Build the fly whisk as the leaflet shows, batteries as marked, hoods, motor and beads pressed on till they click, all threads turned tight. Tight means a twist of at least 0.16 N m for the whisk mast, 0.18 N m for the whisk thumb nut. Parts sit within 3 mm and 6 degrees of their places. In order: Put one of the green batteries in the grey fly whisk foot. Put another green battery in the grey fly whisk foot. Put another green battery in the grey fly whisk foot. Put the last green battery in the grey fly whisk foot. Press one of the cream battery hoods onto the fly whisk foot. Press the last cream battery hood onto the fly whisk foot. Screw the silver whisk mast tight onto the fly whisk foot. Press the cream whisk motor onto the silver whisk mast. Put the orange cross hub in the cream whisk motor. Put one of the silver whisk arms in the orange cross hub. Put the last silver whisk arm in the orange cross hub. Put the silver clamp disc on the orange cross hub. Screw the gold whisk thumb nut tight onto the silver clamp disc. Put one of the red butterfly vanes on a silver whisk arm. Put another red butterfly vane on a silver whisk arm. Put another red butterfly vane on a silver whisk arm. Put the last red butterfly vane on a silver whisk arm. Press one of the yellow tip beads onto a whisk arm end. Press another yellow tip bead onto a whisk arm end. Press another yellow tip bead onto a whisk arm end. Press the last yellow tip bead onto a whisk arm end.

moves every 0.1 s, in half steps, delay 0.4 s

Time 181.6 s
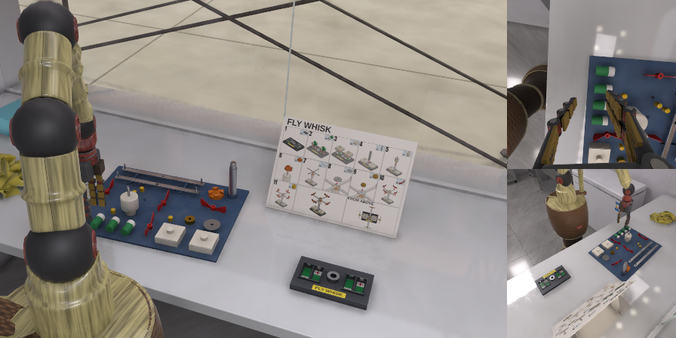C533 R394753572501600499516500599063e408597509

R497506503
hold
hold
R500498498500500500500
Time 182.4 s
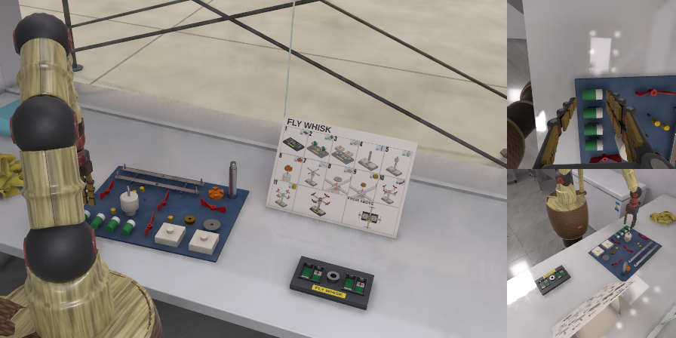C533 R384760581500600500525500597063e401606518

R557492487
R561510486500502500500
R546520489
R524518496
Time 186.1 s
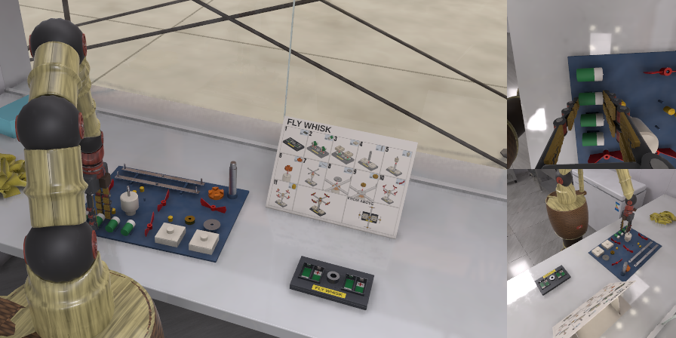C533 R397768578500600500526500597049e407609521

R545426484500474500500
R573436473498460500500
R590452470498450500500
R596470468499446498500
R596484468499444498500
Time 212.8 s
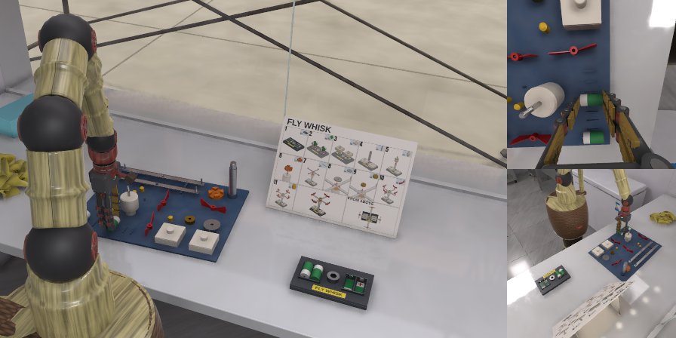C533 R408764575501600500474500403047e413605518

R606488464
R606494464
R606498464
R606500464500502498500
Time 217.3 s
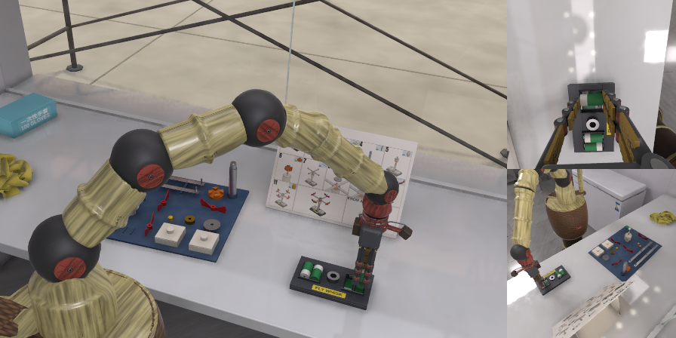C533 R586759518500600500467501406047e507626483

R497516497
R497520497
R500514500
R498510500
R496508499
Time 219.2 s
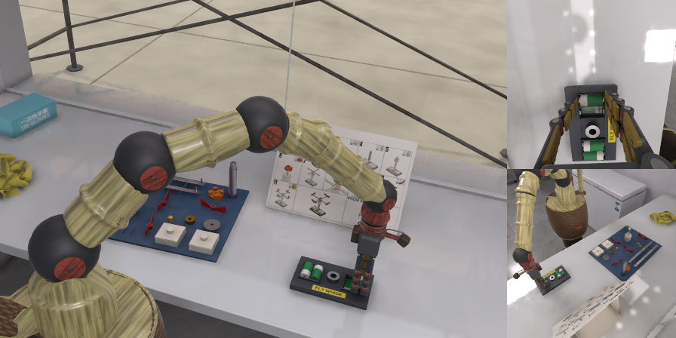C533 R586765518500600500467500406059e508630483

R487476503
R469458507500500500504
R438456518
R407474525
R393486532500498500500
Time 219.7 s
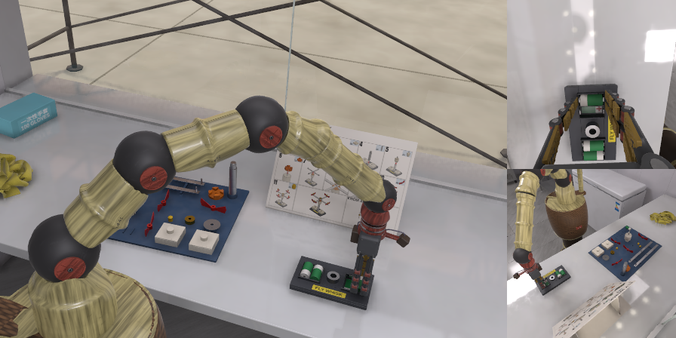C533 R585765518500600500467500406059e508630483

R393490533
R393494533
R393494532
R393494532500498502500
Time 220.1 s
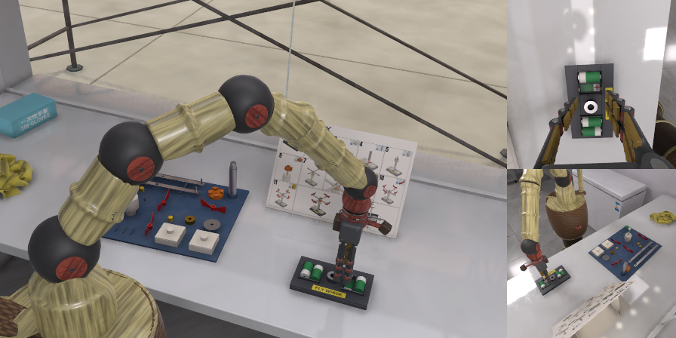C533 R571758522501600500467501406060e501620485

R393492532
R391494531
R393492533
R391492531501498502500
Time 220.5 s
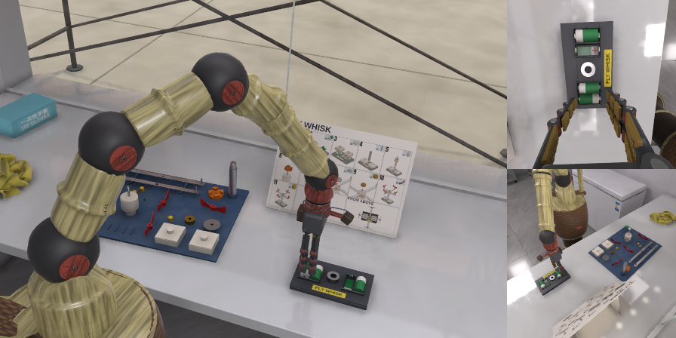C533 R549757529501600500468501405063e489611488

R393492532
R393494532500498502500
R393494533
R393492533
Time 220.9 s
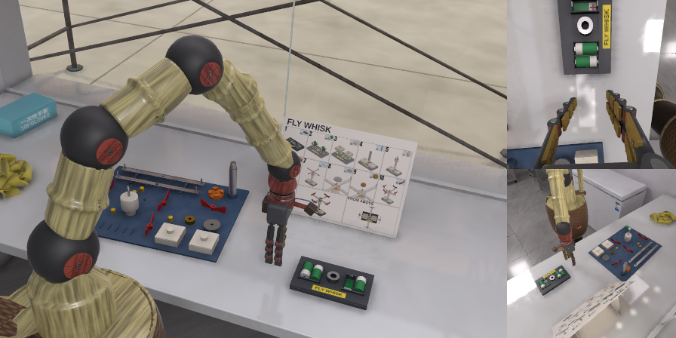C533 R527756536501600500469500405063e477605492

R393492532501498502500
R393494532
R393494532
R393494533
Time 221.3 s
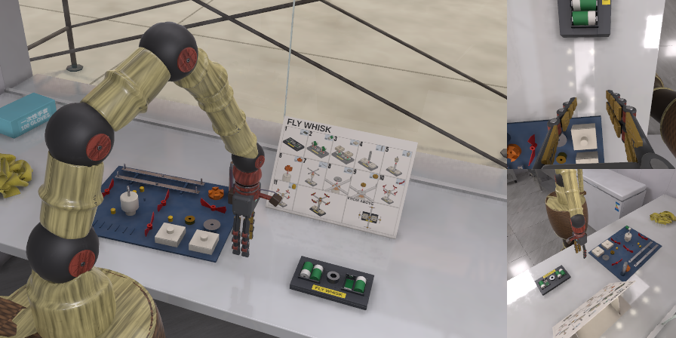C533 R504756543501600500470500405063e465600496

R395492534501498502500
R393494532
R395492532
R395492532500498502500
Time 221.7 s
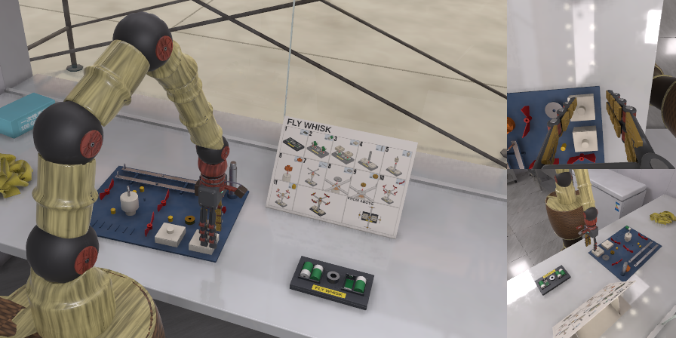C533 R482755550501600500470500404063e453597499

R395492532
R395494532
R395494532501498502500
R395494532
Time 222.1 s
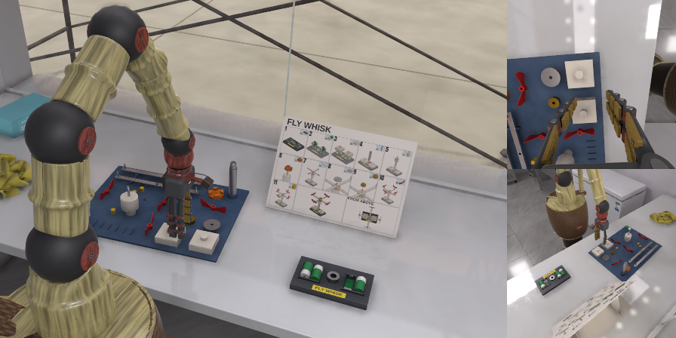C533 R460754557501600500471500404063e442596502

R395492534
R395492534
R395492534
R395492534501498504500
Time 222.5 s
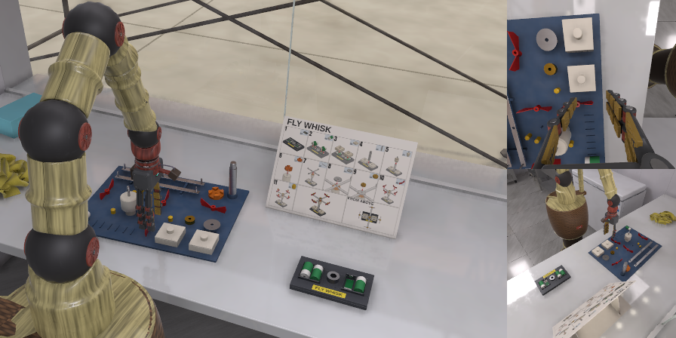C533 R437753564501600500473500404063e430595505

R395492534
R395496534
R397502532500498502500
R404512530
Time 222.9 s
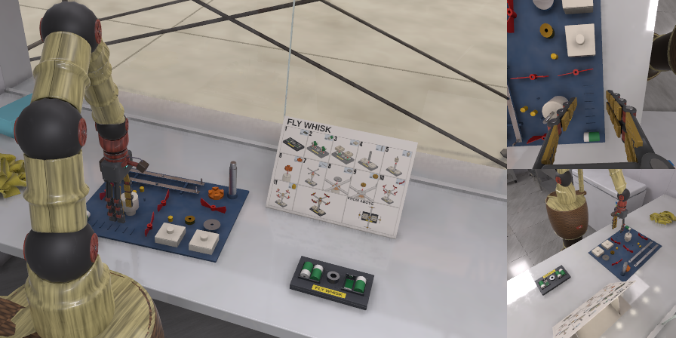C533 R415752571501600500473500404063e418597508

R417522527
R446528518
R473526510
R493516502
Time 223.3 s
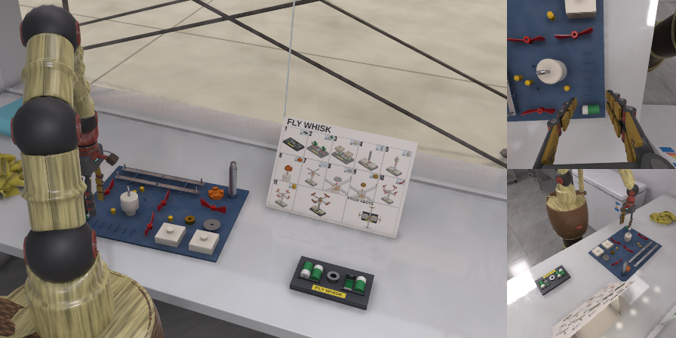C533 R393753578501600499474500403063e407600512

R498506500
R500500498
hold
hold
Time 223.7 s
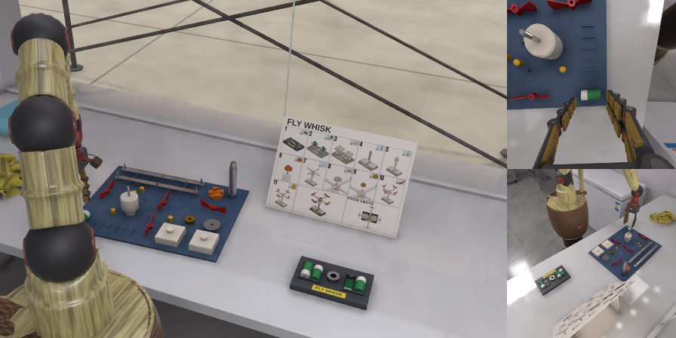C533 R383759581501600499474499403063e400606517

hold
hold
R503498497
R505498495
hold
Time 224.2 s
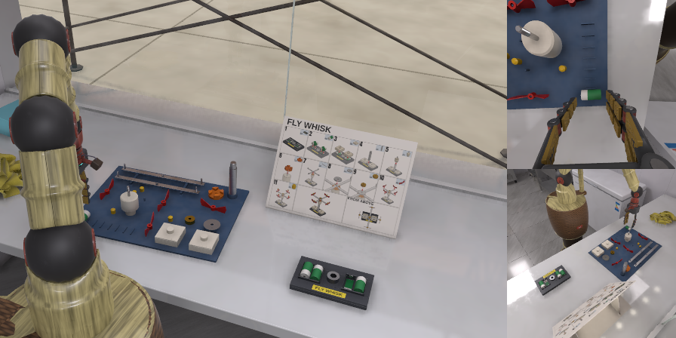C533 R383760581500600500474500403063e400607518

hold
hold
R502512500
R502524500
R502526499
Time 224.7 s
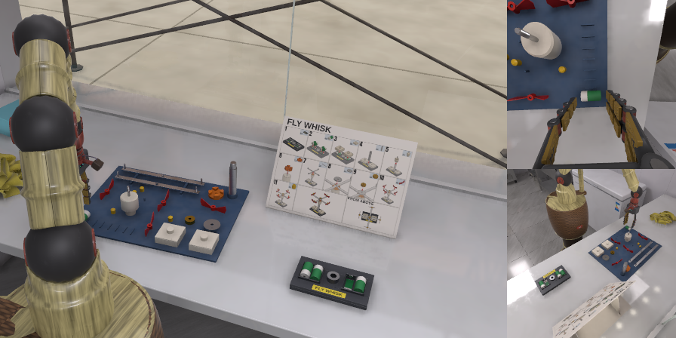C533 R383760581500600500474500403063e400607518

R500516500
R500506498
R501502496
hold
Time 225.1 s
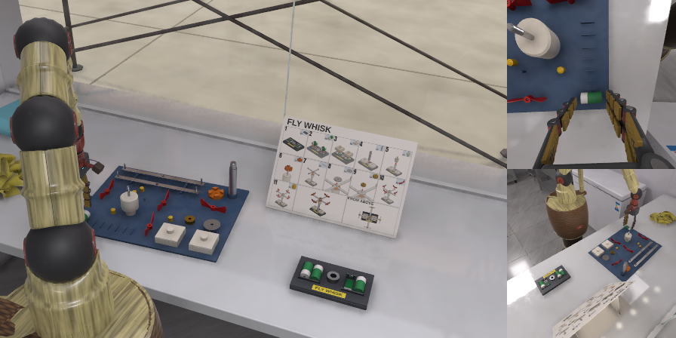C533 R383764581500600499474499403063e400609520

hold
R500496498502500500477
hold
hold
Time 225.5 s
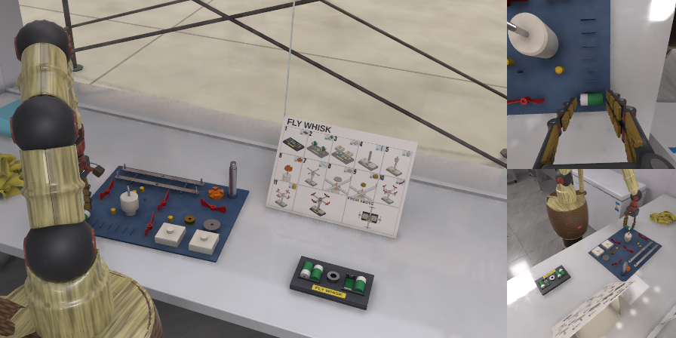C533 R383766581500600499474500403063e400610521

hold
hold
hold
hold
hold
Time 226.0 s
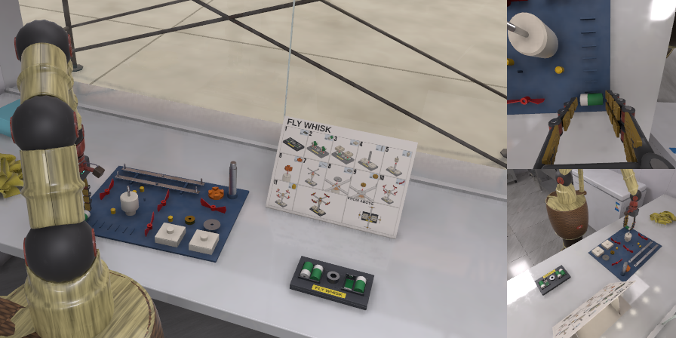C533 R383766581500600500474500403057e400610521

hold
hold
R507470496500502500500
R518442492500508500500
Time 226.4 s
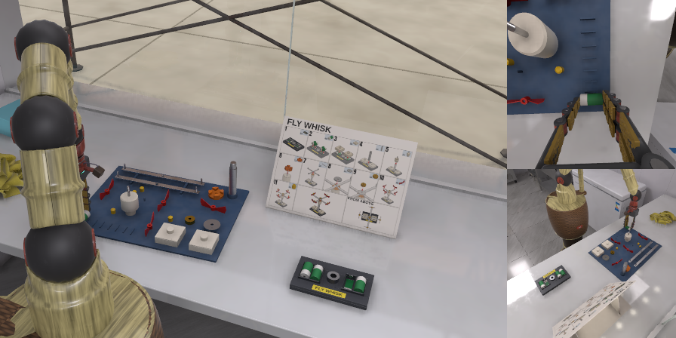C533 R383766581500600500474500403048e400610521

R545426484500520500500
R573434473500534500500
R590452469498542500500
R596470468498546500500
R598486469498546500500
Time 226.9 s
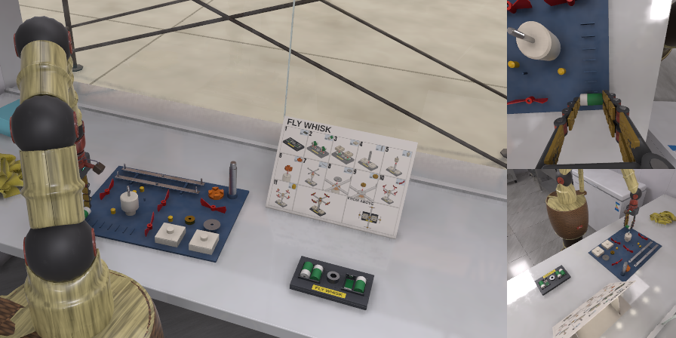C533 R385761581500600500472500404047e401606518

R598492469499546498500
R597494466499546498500
R597496466500546498500
R599498467500546498500
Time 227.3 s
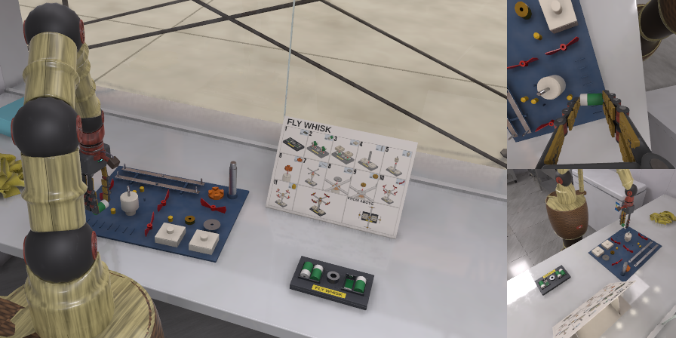C533 R402750576499600500446500416047e411598510

R599498467500546498500
R599498467499546498500
R597498466499546498500
R596498468500546498500
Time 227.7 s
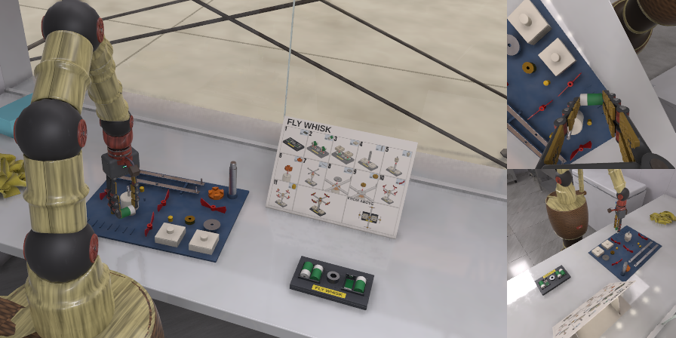C533 R422750569499600500421500438047e421595506

R598498469500546498500
R599498467499546498500
R599498467499546498500
R599498467499546498500
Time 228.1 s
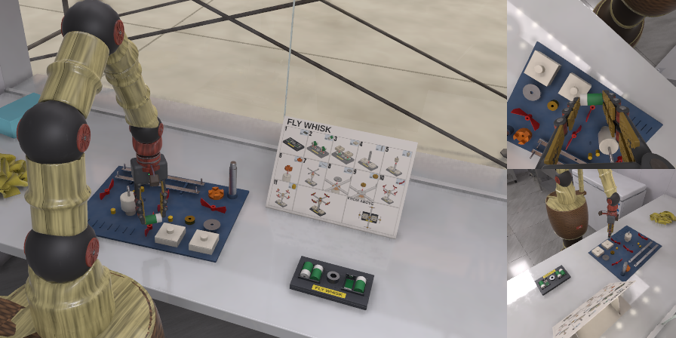C533 R443750563499600500405500468047e431594503

R598498469500546498500
R598496469500546498500
R598496469499546498500
R598496469499546498500
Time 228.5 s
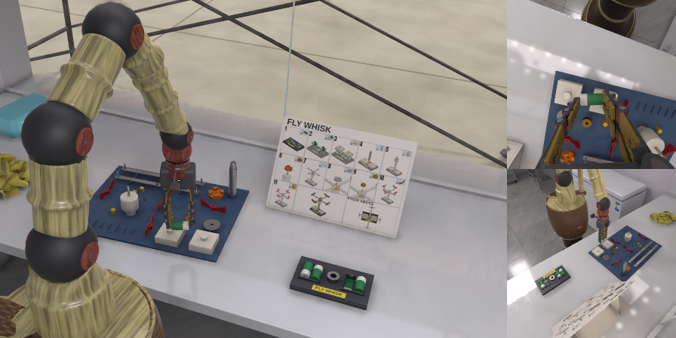C533 R463750556500600500400500501047e441594499

R598498469500546498500
R598498469500546498500
R597498466498546500500
R596498468498546500500
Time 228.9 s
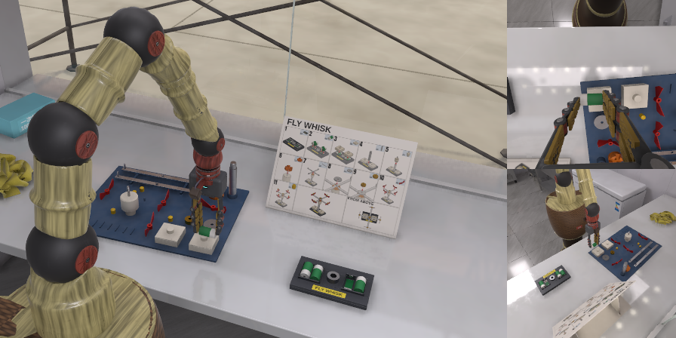C533 R484750550500600500406500534047e451595496

R596498470499546498500
R596498468499544498500
R598496469500546498500
R596496468500546498500
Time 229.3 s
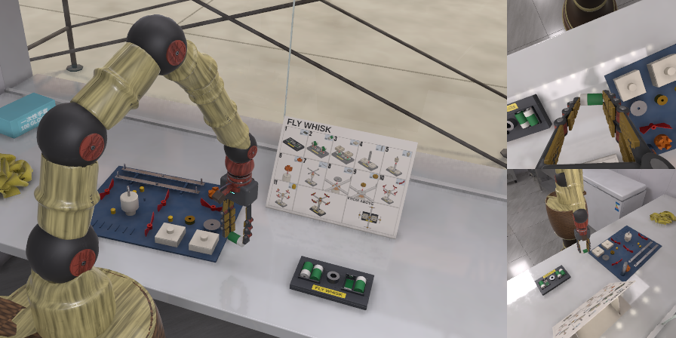C533 R504750543500600500423500563047e462597494

R596496470499546498500
R596496470499546498500
R594496470499546498500
R594496470500546498500
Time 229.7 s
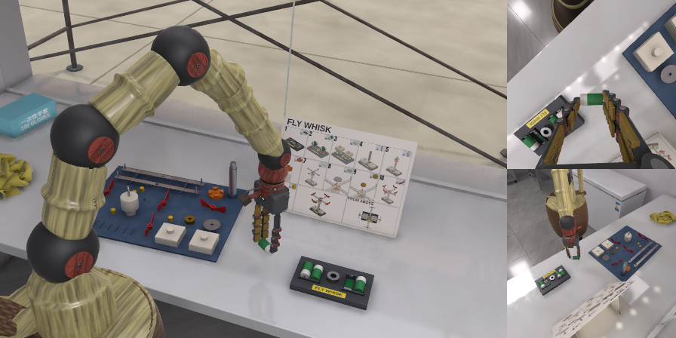C533 R525750537499600500448500585047e473601491

R594498470500546498500
R594502470500546498500
R594504470499544498500
R590514470499542498500
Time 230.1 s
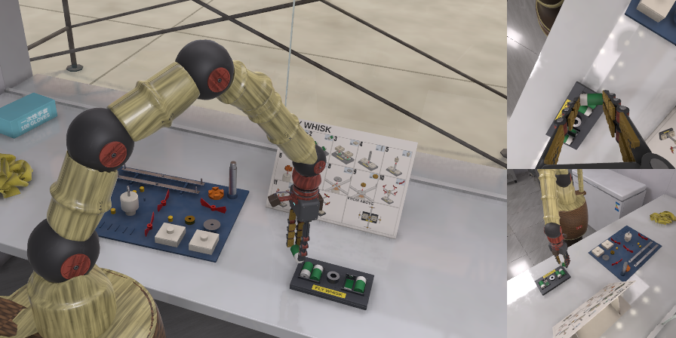C533 R545750531499600499479501598047e483606488

R580524474500538498500
R552530482500526498500
R527526490501514496500
R507516496499506496500
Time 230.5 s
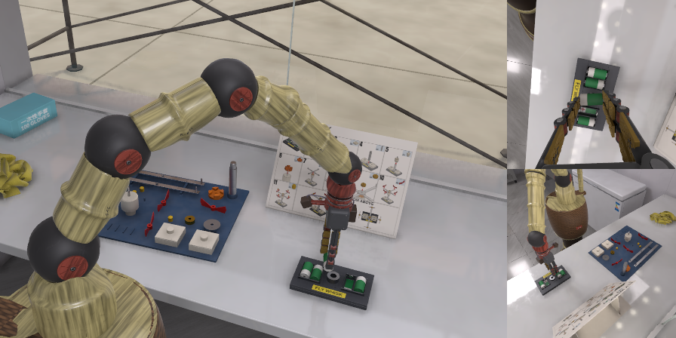C533 R566751524499600499512501599047e495614485

R499506498
R496500499
hold
hold
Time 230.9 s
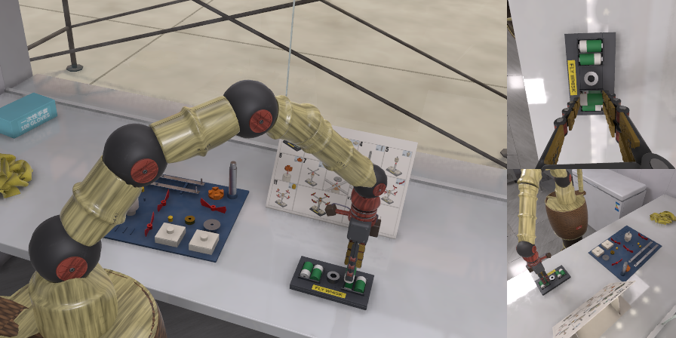C533 R579758520499600499532501595047e503622484

hold
hold
hold
R496496499
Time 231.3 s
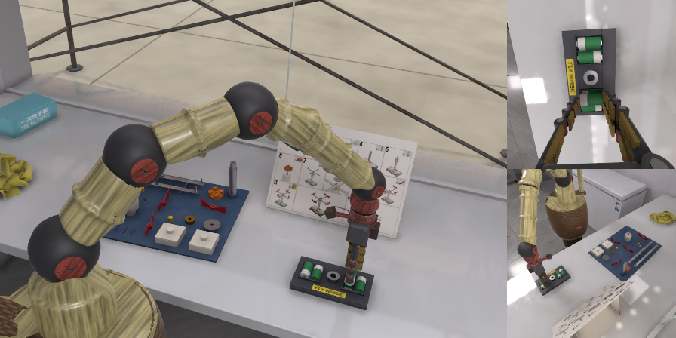C533 R579759520500600499533501594047e503623485

R494494501
R494494501
hold
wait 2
R498506500
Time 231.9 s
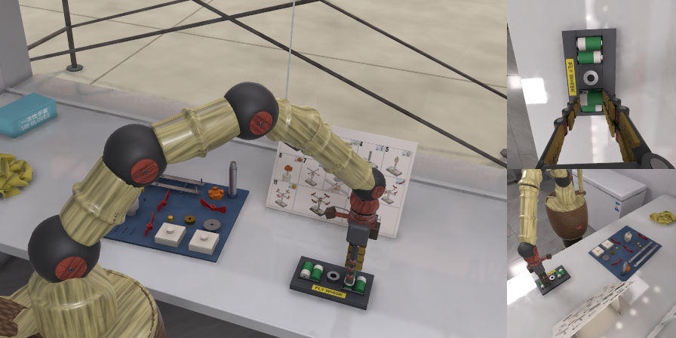C533 R578759520500600499533501594047e503623485

R498516500
R498520500502500500500
R500516500
R499512498
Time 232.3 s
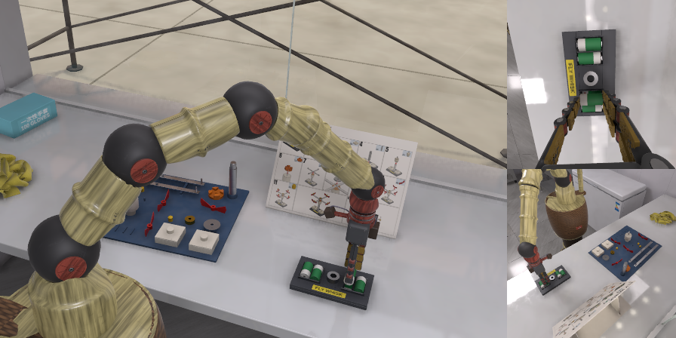C533 R578759520500600499533501594047e503623485

R497508497
hold
hold
R498496500
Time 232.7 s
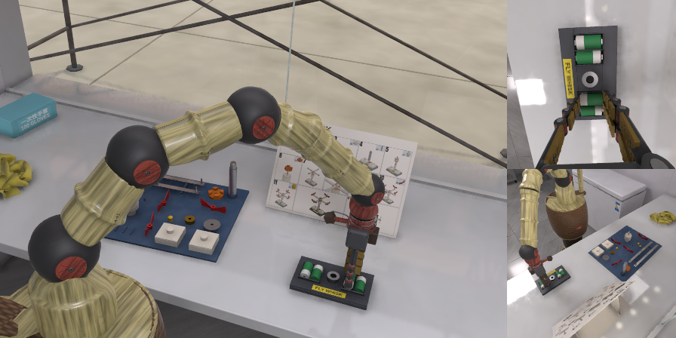C533 R578764521500600500533501594047e504626485

hold
hold
hold
R496496499500500500511
hold
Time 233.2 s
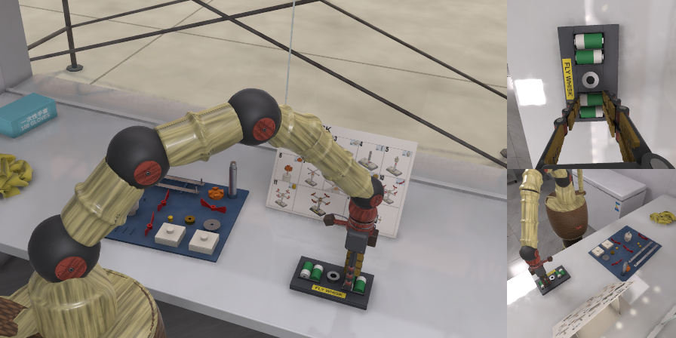C533 R578765520500600500533500594047e505627485

hold
hold
hold
hold
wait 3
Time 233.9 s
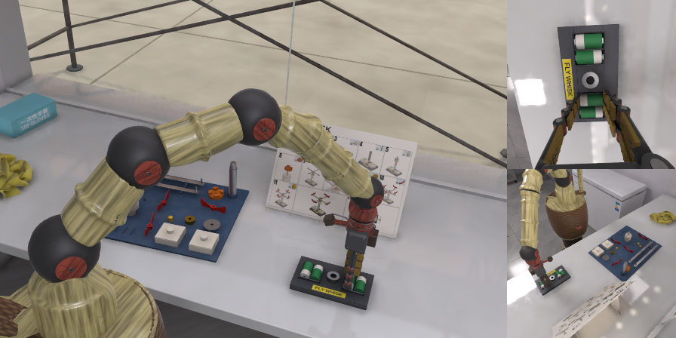C533 R578765520500600500533501594053e505627485

hold
R489476503500496498500
R475458508500490498476
R448458518500478500500
R424474525500466500500
R414488530500460500500
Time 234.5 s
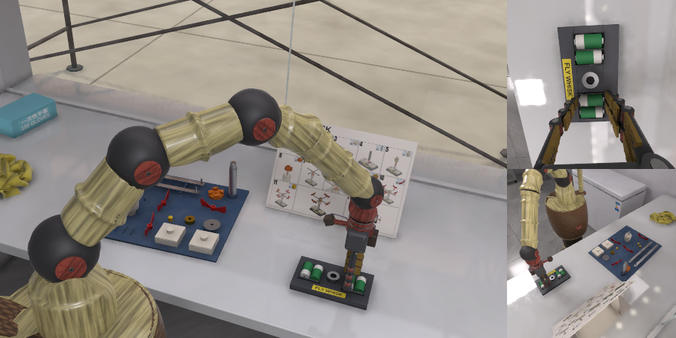C533 R578765520500600500533501594059e505627485

R414492532500460502500
R414494532500462502500
R416494533500462500500
R414494530500460500500
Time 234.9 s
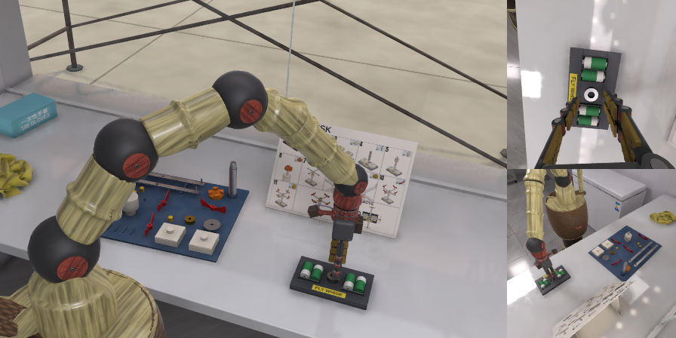C533 R567758525501600500515500599049e498619486

R414494530500460502500
R414492530500462502500
R414494530500462502500
R414494530501462502500
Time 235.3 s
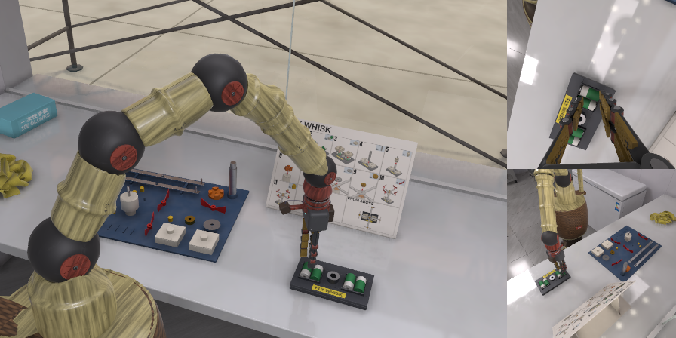C533 R549758532501600500486500599035e488612490

R416494533501460502500
R414494530500460502500
R414494532500460500500
R414494532502462500500
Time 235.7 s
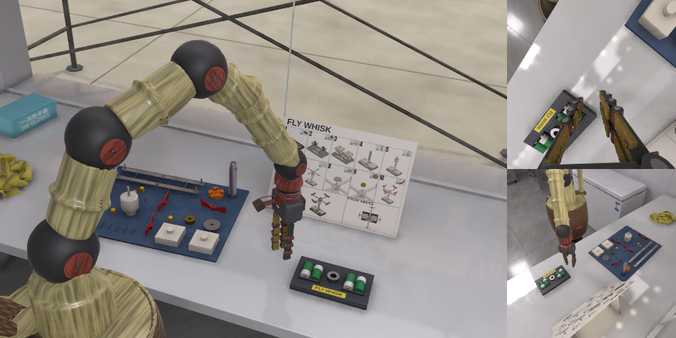C533 R531757539501600499458501591035e479607494

R414494530501462502500
R414494530500462502500
R414494530500460502500
R416494531500460500500
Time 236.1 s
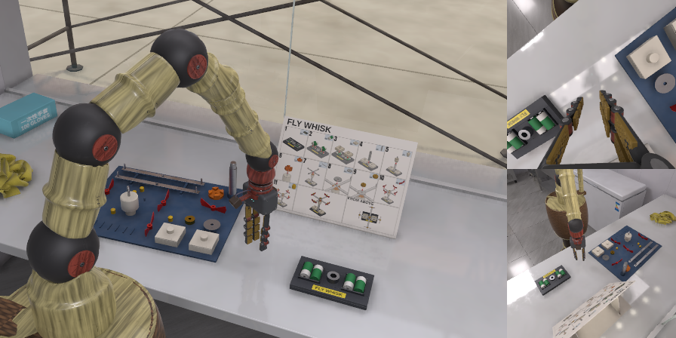C533 R514756546501600500434501575035e470604497

R416496531502462500500
R421500530501464502500
R430504526501468502500
R448508518500476502500
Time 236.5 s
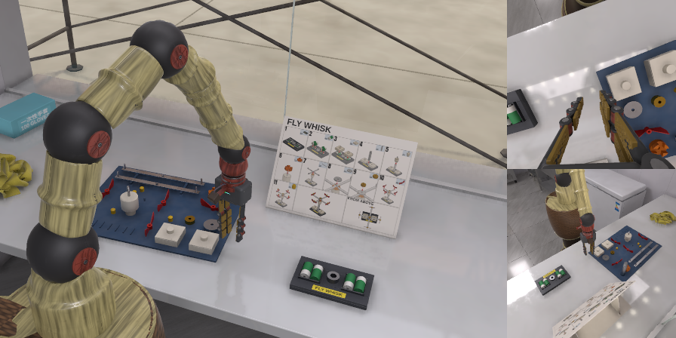C533 R496756553501600500415501553035e460601501

R469510509500484502500
R487510503
R496506499
hold
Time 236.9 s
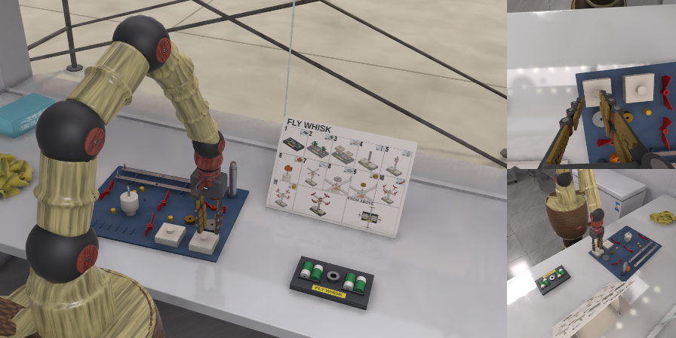C533 R480757559501600500405501531035e452600504

hold
hold
R500498498
hold
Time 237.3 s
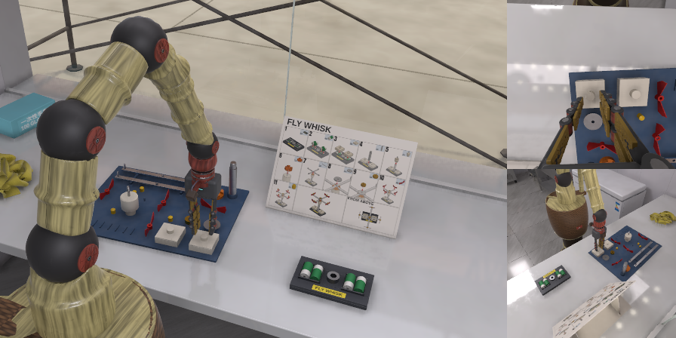C533 R477759560500600500403500526035e450602506

R503500497
hold
R503498497
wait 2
R499510496
